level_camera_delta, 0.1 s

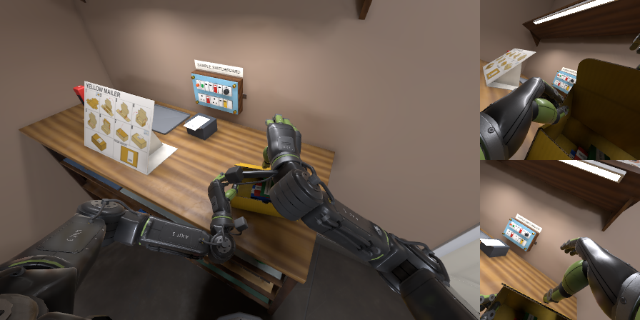R 74 313 393, -7 71 70, 12 -69 71, 96, tips 15 -12 123, 21 106 124, 4 106 125, -12 107 122, -28 104 102. L -17 470 412, 50 18 85, 70 50 -51, 0, tips 23 -41 123, 22 -58 128, 5 -50 124, -12 -51 120, -27 -48 110. Base. Head 12 43. Camera 585, 0 69 72, 100 0 0

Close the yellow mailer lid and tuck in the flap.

R501516503493500501500t500500500i500500500m500500500r500500500l500500500 L500500500500500500501t500487495i499515495m500501499r500500500 B500500500 E500500
